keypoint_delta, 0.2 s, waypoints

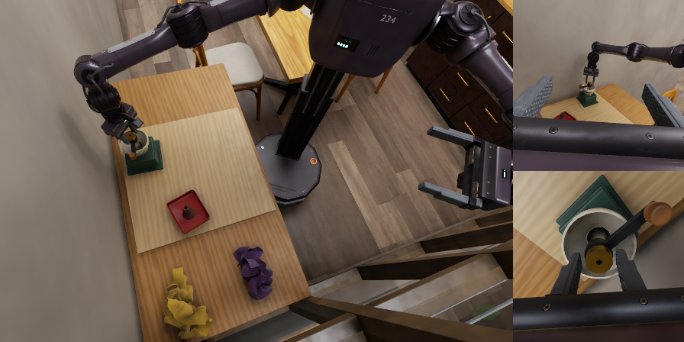R -365 843 480, 0 100 0, -36 0 -93, 41. L 368 390 208, -93 7 36, 35 -7 93, 110. Base. Camera 1852, 10 91 39, 99 -11 0

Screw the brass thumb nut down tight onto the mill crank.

R500500499494499502506499499 L501500500499500499499500499 B500500500
